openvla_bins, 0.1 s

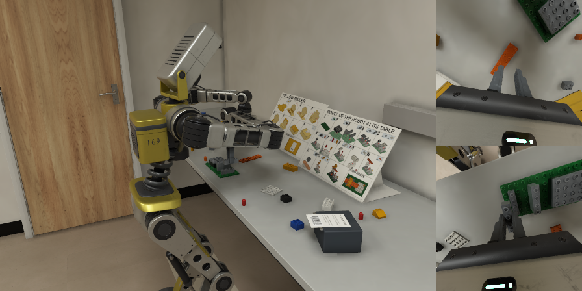R 55 64 1602, 4 95 31, -33 -28 90, 14. L 133 -32 1765, 4 95 31, -83 -14 54, 24. Base. Camera 644, -4 -95 -32

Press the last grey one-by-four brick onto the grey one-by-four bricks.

126 133 131 128 126 128 0 128 128 128 128 128 128 56 128 128 128
